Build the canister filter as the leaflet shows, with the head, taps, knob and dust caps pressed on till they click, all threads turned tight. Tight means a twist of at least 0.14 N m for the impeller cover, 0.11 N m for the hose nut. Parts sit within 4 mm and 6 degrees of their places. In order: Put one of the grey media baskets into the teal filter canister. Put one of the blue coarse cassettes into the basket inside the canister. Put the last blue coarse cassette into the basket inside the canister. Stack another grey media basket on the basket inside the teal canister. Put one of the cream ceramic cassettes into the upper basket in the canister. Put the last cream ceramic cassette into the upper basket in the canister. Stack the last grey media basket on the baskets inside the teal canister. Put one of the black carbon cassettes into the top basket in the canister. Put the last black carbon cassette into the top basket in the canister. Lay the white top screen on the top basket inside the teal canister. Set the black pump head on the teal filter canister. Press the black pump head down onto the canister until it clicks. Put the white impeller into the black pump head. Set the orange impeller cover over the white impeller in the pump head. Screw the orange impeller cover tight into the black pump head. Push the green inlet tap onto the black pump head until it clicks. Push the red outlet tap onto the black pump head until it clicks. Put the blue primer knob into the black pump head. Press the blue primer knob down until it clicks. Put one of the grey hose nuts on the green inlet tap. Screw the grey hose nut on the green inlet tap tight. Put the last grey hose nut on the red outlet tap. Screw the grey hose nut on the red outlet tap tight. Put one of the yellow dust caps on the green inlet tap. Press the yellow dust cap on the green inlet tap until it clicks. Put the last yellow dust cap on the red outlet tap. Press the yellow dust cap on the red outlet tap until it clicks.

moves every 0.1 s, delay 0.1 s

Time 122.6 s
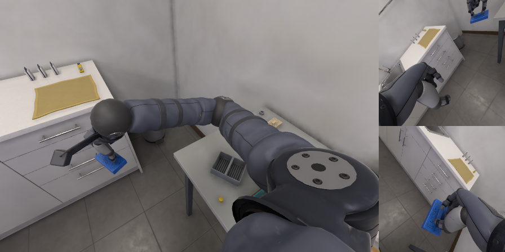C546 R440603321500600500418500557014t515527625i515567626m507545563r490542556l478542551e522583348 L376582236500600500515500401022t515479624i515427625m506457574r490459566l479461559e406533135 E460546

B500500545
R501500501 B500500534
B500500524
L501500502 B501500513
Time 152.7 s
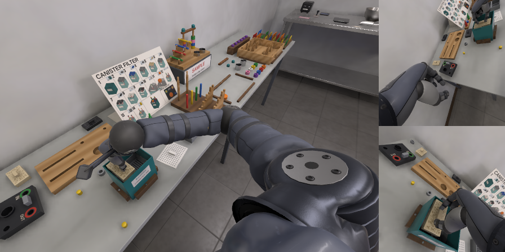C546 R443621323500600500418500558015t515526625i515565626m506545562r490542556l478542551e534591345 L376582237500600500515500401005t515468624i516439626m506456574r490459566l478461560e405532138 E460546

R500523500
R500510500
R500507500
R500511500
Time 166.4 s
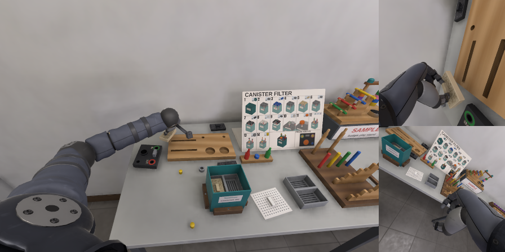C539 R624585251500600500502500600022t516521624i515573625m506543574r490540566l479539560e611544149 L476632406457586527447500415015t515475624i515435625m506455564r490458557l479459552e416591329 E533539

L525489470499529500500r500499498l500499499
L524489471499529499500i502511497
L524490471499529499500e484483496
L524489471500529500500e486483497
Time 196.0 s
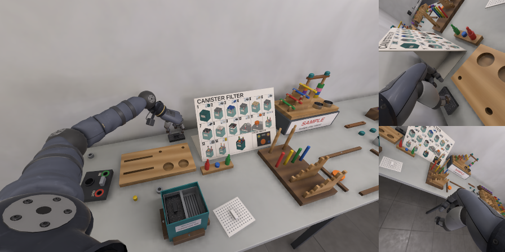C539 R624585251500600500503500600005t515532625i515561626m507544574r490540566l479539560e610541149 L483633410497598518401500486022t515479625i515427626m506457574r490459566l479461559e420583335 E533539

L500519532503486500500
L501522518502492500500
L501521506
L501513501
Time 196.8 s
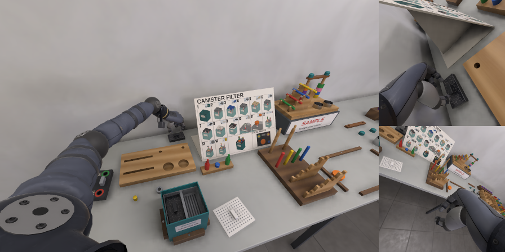C539 R624585251500600500503500600005t515532625i515561626m507544574r490540566l479539560e610541149 L482644422494598520405500469022t515479625i515427626m506457574r490459566l479461559e428587337 E533539

L499512500
L499515499t500503500
L500513499
L500508500
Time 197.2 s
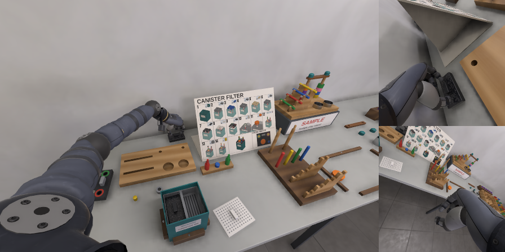C539 R624585251500600500503500600005t515532625i515561626m507544574r490540566l479539560e610541149 L482649421494598520405500469027t515483625i515424626m506456574r490459566l479461559e430589336 E533539

L500502500
hold
hold
Lt500495500i500505500
Lt500494500
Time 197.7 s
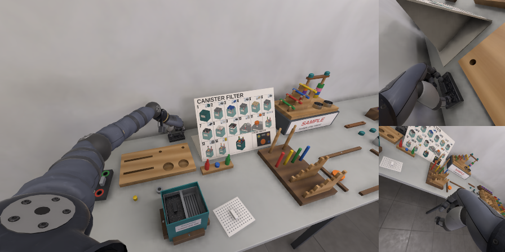C539 R624585251500600500503500600005t515532625i515561626m507544574r490540566l479539560e610541149 L482650422494598520405500469027t515482625i515424626m506457574r490459566l479461559e430590336 E533539

Li500506500
Lt501495500i500506500
Lt501495500i500506500
Li500506500
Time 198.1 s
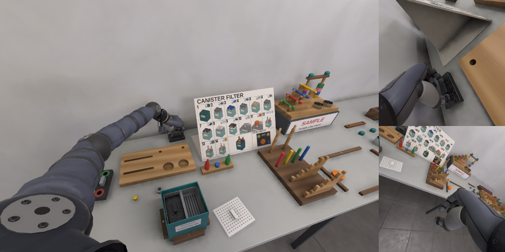C539 R624585251500600500503500600005t515532625i515561626m507544574r490540566l479539560e610541149 L482649422494598520405500469018t515476625i515430626m506457574r490459566l479461559e430590336 E533539

Lt500495500i500507500
Lt500494500i500507500
Lt501495499i501506499
Lt501491497i502509497m500500498r500500498l500499498
L499500500t501487496i502513496m500500497r500500497l501500497
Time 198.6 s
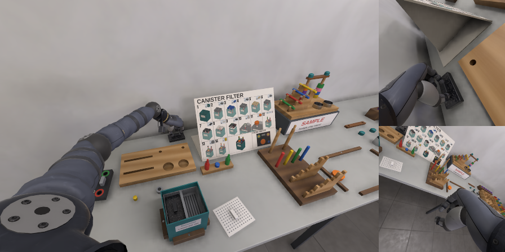C539 R624585251500600500503500600005t515532625i515561626m507544574r490540566l479539560e610541149 L482649422494598520405500469015t515475625i515433626m506457574r490459566l479461559e430590337 E533539

L500489499m500500497l501500497
L501477496500502500500t501489497i501511497m500500497r500500497l501500497e489488501
L503470483500508500500t501493499i501508498m500500497r500500497
L506472467500514500500t501494499i501506498m500500497l500500498
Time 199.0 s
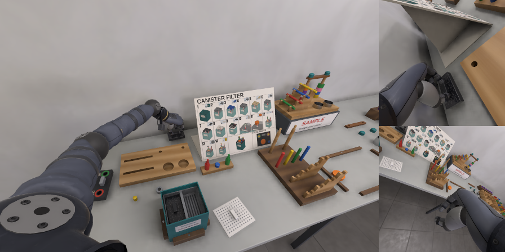C539 R624585251500600500503500600005t515532625i515561626m507544574r490540566l479539560e610541149 L482643420494598520404500472014t515474624i515434626m506456570r490459562l479461556e425586336 E533539

L508477457500519500500t500493499i501507499m500500497r500499497l500499498
L508481452500521500500t500491498i501508498m500500497
L509483450499522500500t500490498i501509498r500499498
L510483450499522500500t501489497i502511497m500499498r500499498l500499498
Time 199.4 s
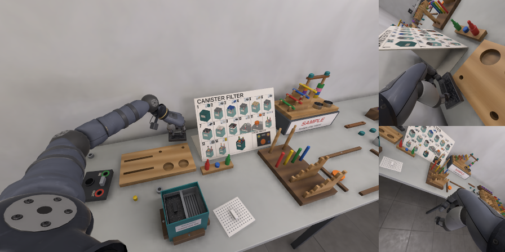C539 R624585251500600500503500600005t515532625i515561626m507544574r490540566l479539560e610541149 L486634401499598522400500499014t515474624i515434626m506456566r490459559l479460553e413582331 E533539

L510483450499522500500t501488497i502512497m500499498r500499498
L509483450499523500500t501487497i502513497m500499498r500499498
L509483450499523499500r500499498l500499499
L509484451499522499500m500500499
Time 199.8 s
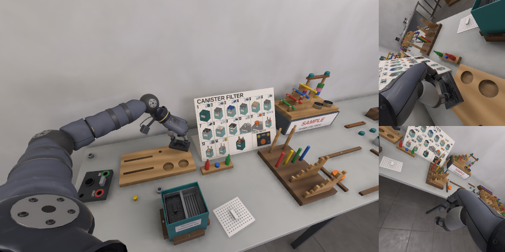C539 R624585251500600500503500600005t515532625i515561626m507544574r490540566l479539560e610541149 L490626379506598520405499533014t515474624i516434626m506455564r490458557l478459552e407579328 E533539

L509483451499522500500i501513496m500500499e494491498
L510483451499522500500
L510483451500522500500
L510483451499523500500
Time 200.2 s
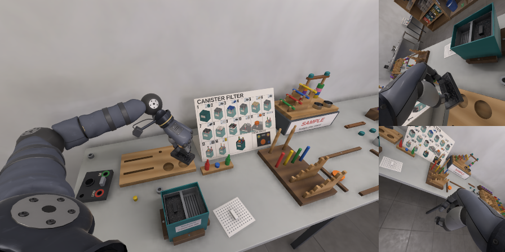C539 R624585251500600500503500600005t515532625i515561626m507544574r490540566l479539560e610541149 L495619358513598517421500561014t515474624i515434626m506455563r490457556l478458551e405576327 E533539

L510483451499523500500
L510483451499522500500
L510483451499522500500
L510485452499522500500
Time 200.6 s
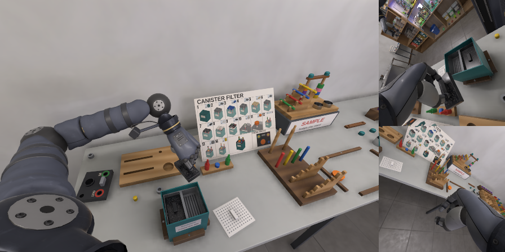C539 R624585251500600500503500600005t515532625i515561626m507544574r490540566l479539560e610541149 L499612336517598512446499584014t515474624i515434626m506455563r490457556l478458551e409578330 E533539

L509491457500519500500
L507500464499516500500
L504511479499510500500
L502518493t501491498i502509498
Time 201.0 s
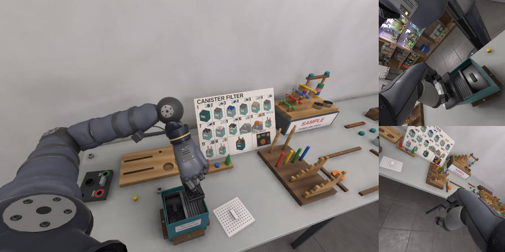C539 R624585251500600500503500600005t515532625i515561626m507544574r490540566l479539560e610541149 L503610318520598506471500596014t515474624i515434626m506455563r490457556l478458551e415582332 E533539

L500513499t501494499i501506499m500500501r500500501l500501501
L500505500m500500502r500501502l501501502
Lt500493499m500501503
Lr500501502
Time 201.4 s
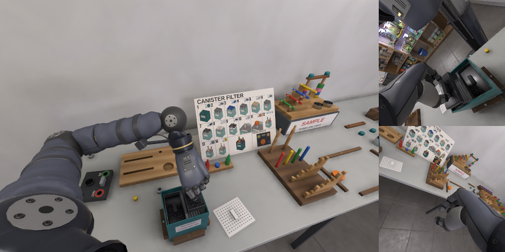C539 R624585251500600500503500600005t515532625i515561626m507544574r490540566l479539560e610541149 L503614318520598506472500596015t515475625i515434626m506455564r490458558l478459552e415583332 E533539

L500500500
L500505500500500499500
L500511499501499498500e494498497
L499515499
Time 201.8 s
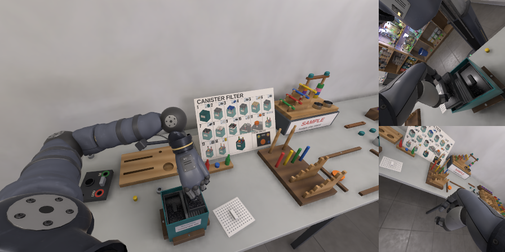C539 R624585251500600500503500600005t515532625i515561626m507544574r490540566l479539560e610541149 L503616318521598506471500596014t515474625i515433626m506456566r490458559l479459553e413583331 E533539

L499515499
L500515500
L500514500
L500517500
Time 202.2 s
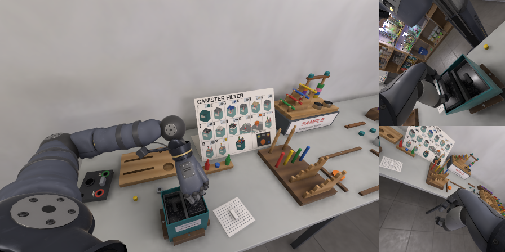C539 R624585251500600500503500600005t515532625i515561626m507544574r490540566l479539560e610541149 L503623317521598507471500596014t515474625i515433626m506456566r490458559l479459553e412584330 E533539

L500519500
L500515500
L500508500
hold
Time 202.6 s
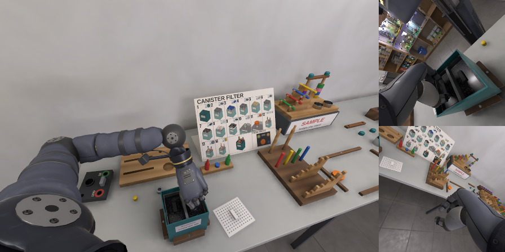C539 R624585251500600500503500600005t515532625i515561626m507544574r490540566l479539560e610541149 L503630317521597507471500596014t515474625i515433626m506456566r490458559l479459553e412587329 E533539

Li501507498m500500501l500500501
Lt501491498i501508498
L500501500t501493498i501507498
Lt501495499i501505499
Lt500498500i500502500
Lt500501500i500499500
Lt500502500i500498500
L500498500t500503500i500496500
L500488500t500504500i500495500
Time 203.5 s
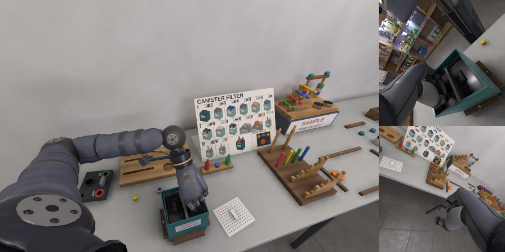C539 R624585251500600500503500600005t515532625i515561626m507544574r490540566l479539560e610541149 L503629317521597507471500596018t515477625i515432626m506456566r490458559l478459554e412586329 E533539

L502476500i500494500m500500502r500500502l500501502
L511469500500499501500i500497500m500500505l500502503
L522471501499497504500m500500506
L537488502498495506500t501500500m500500505r500500502l501501503
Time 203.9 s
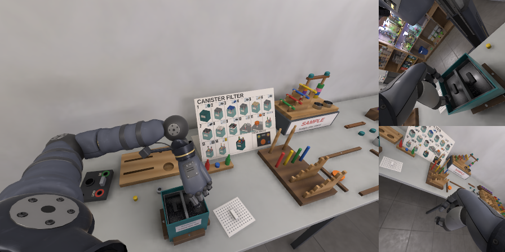C539 R624585251500600500503500600005t515532625i515561626m507544574r490540566l479539560e610541149 L508618318519598507469499595023t515480625i515427626m506456571r490459561l478461556e419586333 E533539

L548506502497493508500t500499500m500500502
L552516501496493508500m500500502r500500502
L551520501497493507500r500500502l500500502
L544528501498494506500
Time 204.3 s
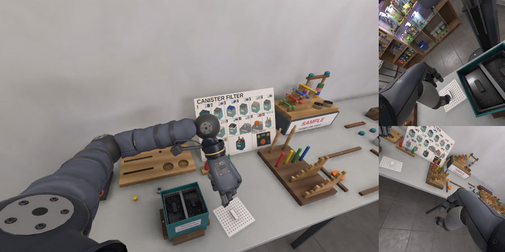C539 R624585251500600500503500600005t515532625i515561626m507544574r490540566l479539560e610541149 L529623318506600503459500591022t515479625i515427626m506457574r490459563l479461559e443593338 E533539

L535537501498495505500r500500502e535512498
L523542501498496503500r500501501
L513541502499498501500
L505535501r500501501
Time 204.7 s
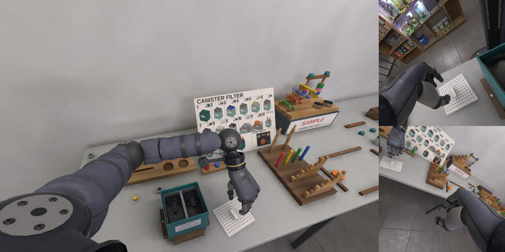C539 R624585251500600500503500600005t515532625i515561626m507544574r490540566l479539560e610541149 L540640318500600500454500589022t515479625i515427626m506457574r490459565l479461560e454599336 E533539

L500527500
L499515500
hold
hold
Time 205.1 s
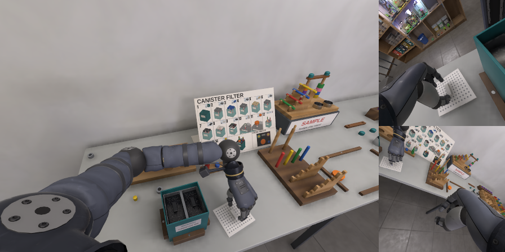C539 R624585251500600500503500600005t515532625i515561626m507544574r490540566l479539560e610541149 L540647319500600500454500589022t515479625i515427626m506457574r490460566l479461560e455602334 E533539

hold
L500508500t500497499i500503499
L500515500t501493499i501508499m500500499r500500499l500500499
L500515500t500498500i500502500m499500500r499500500l500499500
L500511500t500496499i500504499m500500499r500500499l500500499
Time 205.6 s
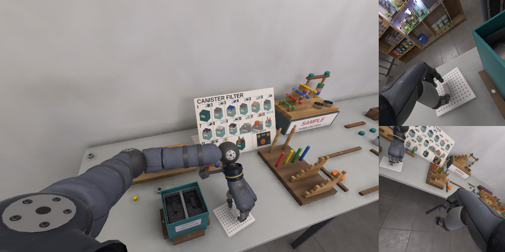C539 R624585251500600500503500600005t515532625i515561626m507544574r490540566l479539560e610541149 L541651319500600500454500589016t515475624i516431625m506457574r490460566l479461559e455603333 E533539

Lt500494499i500505499m500500497r500500498l500499498
L500502501500500501500t501492498i501508498r500500497l501500497
L500501501t501491498i501508498m500500497r500500497
Lt501490498i501510498m500500497r500500497l501499498
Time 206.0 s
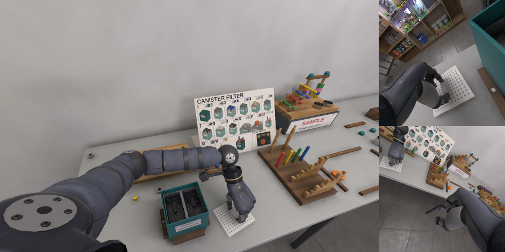C539 R624585251500600500503500600005t515532625i515561626m507544574r490540566l479539560e610541149 L541653319500600500454500589017t515475624i515431625m506457571r490460563l479461557e455604333 E533539

Lt501489498i501510498m500500497r500500497l501500498
Lm500500497l500500498
L500499500m500500497r500500497l500500498
L500488500
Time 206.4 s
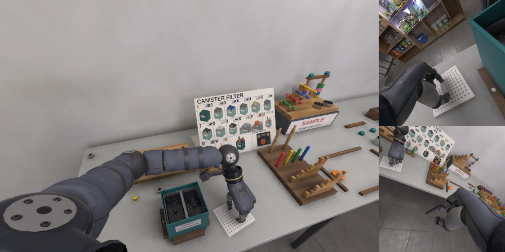C539 R624585251500600500503500600005t515532625i515561626m507544574r490540566l479539560e610541149 L541653319500600500454500589016t515475624i515431625m506456567r490460560l479460555e455604333 E533539

L499474500m500500497r500499497l500499498
L497460500
L495452499
L490449500500501500500t500490498m500499498r499499499l500499498
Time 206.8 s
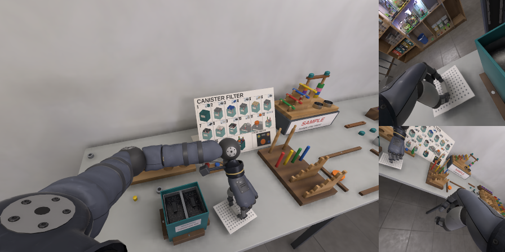C539 R624585251500600500503500600005t515532625i515561626m507544574r490540566l479539560e610541149 L540640318500600500454500589016t515475624i515431625m506456564r490459557l479459552e454599336 E533539

L484450499500502500500
L476453498500503500500e484478510
L467459498499504500500t501490498m500499500r500498499
L457470497499505501500
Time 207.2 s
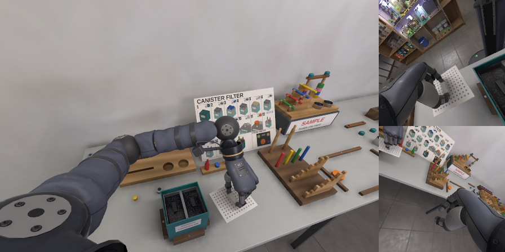C539 R624585251500600500503500600005t515532625i515561626m507544574r490540566l479539560e610541149 L531619318500600501457500590017t515475624i515431625m506455563r490458556l478458551e447590340 E533539

L451480496500506501500
L448488497500507500500
L447493497499507500500
L452500497499506501500
